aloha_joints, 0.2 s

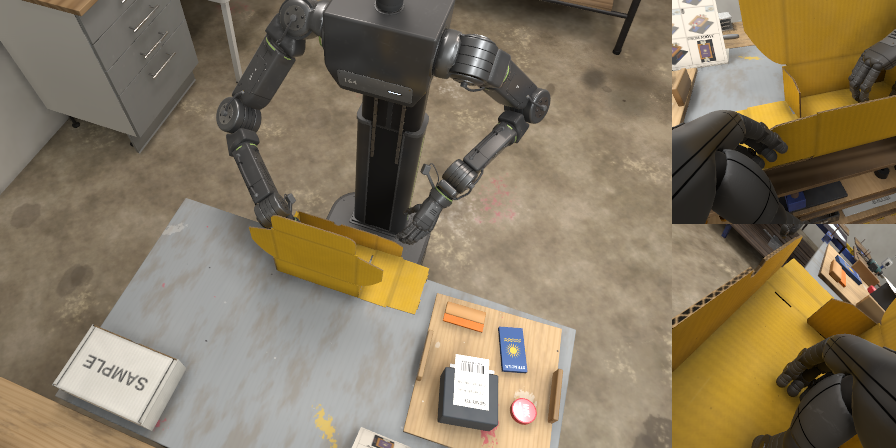R joints 35 29 -59 87 72 -59 -50, 451 -44 875, 1 0 -100, 4 100 0, 44, tips 12 11 105, 17 68 105, 3 68 105, -10 68 102, -23 70 92. L joints -41 33 -4 133 32 -36 36, 299 163 920, 7 -58 -81, -100 -9 -2, 71, tips 13 2 105, 18 -81 106, 4 -81 105, -10 -81 102, -23 -80 90. Torso joints 856. Base. Camera 1042 275 2109, -49 -20 -85, -37 93 -1
[-0.714, 0.567, -0.068, 2.316, 0.552, -0.630, 0.622, 0.88, 0.013, 0.002, 0.105, 0.018, -0.081, 0.106, 0.004, -0.081, 0.105, -0.010, -0.081, 0.102, -0.023, -0.080, 0.090, 0.617, 0.505, -1.031, 1.514, 1.253, -1.023, -0.876, 0.55, 0.012, 0.011, 0.105, 0.017, 0.068, 0.105, 0.003, 0.068, 0.105, -0.010, 0.068, 0.102, -0.023, 0.070, 0.092, 0.856, 0.000, 0.000, 0.000]

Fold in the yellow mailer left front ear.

[-0.707, 0.551, -0.098, 2.266, 0.595, -0.565, 0.622, 0.88, 0.012, 0.003, 0.104, 0.018, -0.081, 0.106, 0.004, -0.081, 0.105, -0.010, -0.081, 0.102, -0.023, -0.082, 0.090, 0.611, 0.501, -1.036, 1.494, 1.251, -1.019, -0.886, 0.58, 0.014, 0.008, 0.105, 0.017, 0.067, 0.106, 0.003, 0.069, 0.106, -0.010, 0.068, 0.102, -0.023, 0.070, 0.092, 0.855, 0.000, 0.000, 0.000]
